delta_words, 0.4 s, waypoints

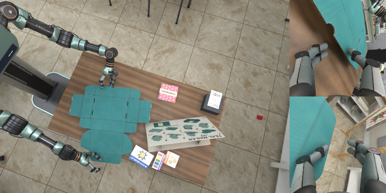R -304 1325 -124, 73 60 -34, 9 -57 -82, 47, tips 0 -31 145, 12 33 146, -12 33 146. L -278 1282 401, -24 63 -74, -60 -70 -39, 50, tips 0 34 146, 12 -33 146, -12 -33 147. Base. Camera 1327, 0 97 24, 100 1 0

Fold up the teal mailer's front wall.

R up 15 near 1 tipaway 1 ccw 1 tipleft 1 open 7t500494501i500500500m500500500 L left 3 down 3 near 28 ccw 1 tipright 1 open 1t500500500i500499500m500499500 B500500500
